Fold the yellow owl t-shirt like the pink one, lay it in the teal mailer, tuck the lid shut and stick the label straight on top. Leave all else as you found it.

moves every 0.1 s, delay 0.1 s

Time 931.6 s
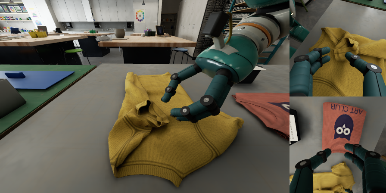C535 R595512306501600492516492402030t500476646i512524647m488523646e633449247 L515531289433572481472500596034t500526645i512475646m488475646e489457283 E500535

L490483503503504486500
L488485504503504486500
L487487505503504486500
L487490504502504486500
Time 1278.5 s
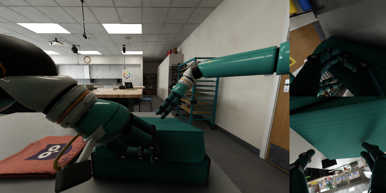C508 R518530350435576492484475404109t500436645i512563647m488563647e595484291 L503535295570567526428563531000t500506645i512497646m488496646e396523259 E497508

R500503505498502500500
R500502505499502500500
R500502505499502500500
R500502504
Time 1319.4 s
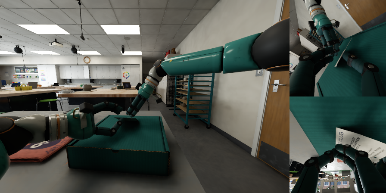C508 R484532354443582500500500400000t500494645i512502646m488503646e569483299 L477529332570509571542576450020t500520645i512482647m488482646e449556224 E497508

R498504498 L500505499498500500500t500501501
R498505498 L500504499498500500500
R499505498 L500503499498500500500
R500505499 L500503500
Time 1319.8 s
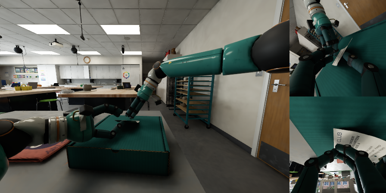C508 R483534353443582500500500400000t500494645i512502646m488503646e569484299 L477531331570511571542574447021t500521646i512482647m488482646e450556223 E497508

R500505500 L500503500499500500500
R500506500
R500506500 L500501501
R500505500
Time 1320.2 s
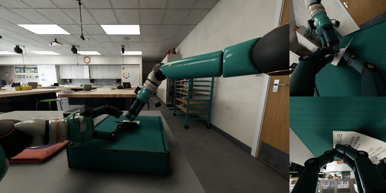C508 R483536353442582500500500400000t500494645i512502646m488503646e569485298 L477532331570512571542574447021t500521646i512482647m488482646e450556223 E497508

R501506500 L500501501499500501500t500499499
R501507501
L500500501500500500500
hold
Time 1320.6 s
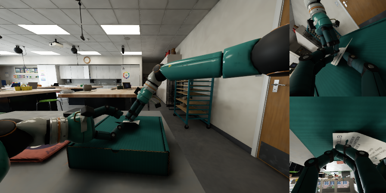C508 R483536353442582500500500400000t500494645i512502645m488503646e568485299 L477533332569513571541573446021t500520645i512482647m488482646e449556224 E497508

Lt500499500
hold
hold
hold
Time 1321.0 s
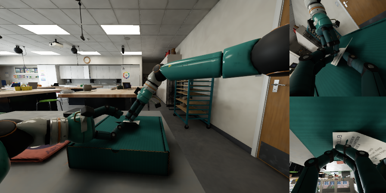C508 R483536353442582500500500400000t500494645i512502645m488503646e568485299 L477533332569513571542573446021t500520645i512482647m488482646e449556224 E497508

hold
hold
hold
L499500502
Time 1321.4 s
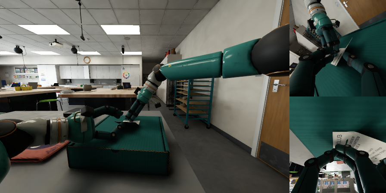C508 R483536353442582500500500400000t500494645i512502645m488503646e568485299 L477533332569513571542573446021t500520646i512482647m488482646e449556224 E497508

hold
hold
hold
R501505501
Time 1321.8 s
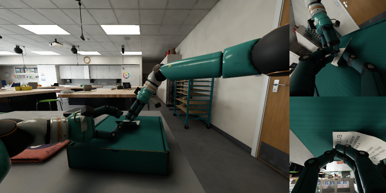C508 R483536353442582500500500400000t500494645i512502645m488503646e568485299 L477532332569512571542573446021t500520646i512482647m488482646e449556224 E497508

R501503501
R501501500
R501498500
R501496499
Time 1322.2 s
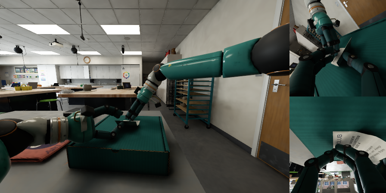C508 R483536353443582500500500400000t500494645i512502645m488503646e569485298 L477532332569513571542573446021t500520646i512482647m488482646e449556224 E497508

R500494498
R499494497 Lt500499500
R499495496
R500497496
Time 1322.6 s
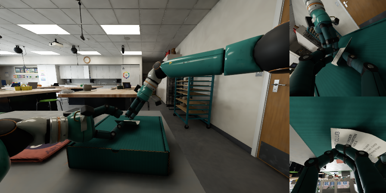C508 R483534352443582500500500400000t500494645i512503646m488503646e570484298 L477532332569512571542574446020t500519645i512482647m488482646e449556224 E497508

R500499497
hold
Lt500501500
hold
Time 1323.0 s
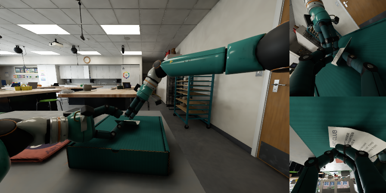C508 R483533351443582500500500400000t500494645i512503646m488503646e571483298 L477532332569512571542574446019t500519645i512482647m488482646e449556224 E497508

hold
R505501501
R510501502
R512502504
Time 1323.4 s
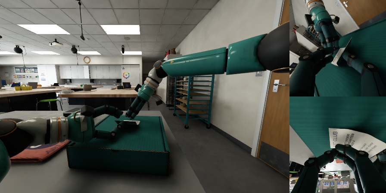C508 R485533351443582500500500400000t500494645i512503646m488503646e572484298 L477532332569512571542573446020t500520645i512482647m488482646e449556224 E497508

R511503504
R508505502
R504506500
R501507500 Lt500501500
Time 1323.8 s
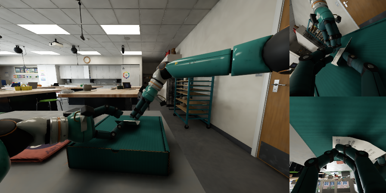C508 R489535352442582500500500400000t500494645i512503646m488503646e574484298 L477532332569513571542573446020t500520645i512482647m488482646e449556224 E497508

R500507500
R500506500
R500507500
R501507500
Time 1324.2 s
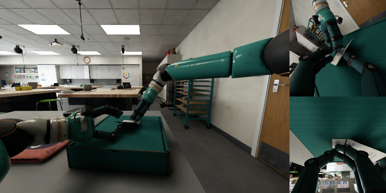C508 R489536352442582500500500400000t500494645i512502645m488503646e574485298 L477532332569512571542574446022t500521646i512482647m488482646e449556224 E497508

hold
Lt500499499
R501506501
R501502501
